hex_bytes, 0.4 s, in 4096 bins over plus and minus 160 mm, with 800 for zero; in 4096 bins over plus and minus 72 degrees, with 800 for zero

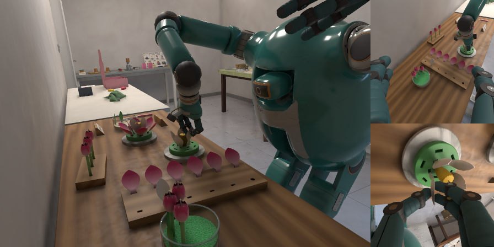R 4 283 788, 1 87 49, -67 -36 65, 1, tips 0 -9 146, 12 10 147, -12 9 147. L 176 -16 392, -76 50 42, 55 13 83, 126, tips 0 75 145, 12 -74 147, -12 -74 147. Base. Camera 1159, -2 31 95, 100 6 0

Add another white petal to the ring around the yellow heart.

80C80082B7E780C7E3FFF800800800800800800800800800800800800800800800000800800800800800800800800800800800800
